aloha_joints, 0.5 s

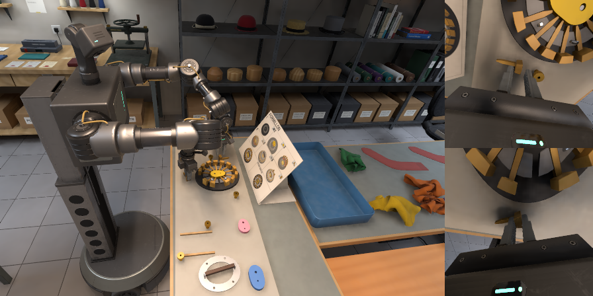R joints 94 8 -117 117 -65 -8 -5, 398 -84 39, 0 0 -100, 37 -93 0, 14. L joints 99 -3 -127 70 -57 20 -96, 587 48 65, 0 0 -100, -99 -12 0, 24. Torso joints 749. Base. Camera 328 -964 904, 20 77 -61, 98 -20 7
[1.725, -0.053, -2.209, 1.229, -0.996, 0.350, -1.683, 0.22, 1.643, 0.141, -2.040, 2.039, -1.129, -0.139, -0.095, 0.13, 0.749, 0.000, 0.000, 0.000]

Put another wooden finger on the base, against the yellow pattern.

[1.725, -0.053, -2.209, 1.230, -0.996, 0.350, -1.682, 0.22, 1.723, 0.165, -1.986, 2.096, -1.161, -0.062, -0.049, 0.07, 0.749, 0.000, 0.000, 0.000]
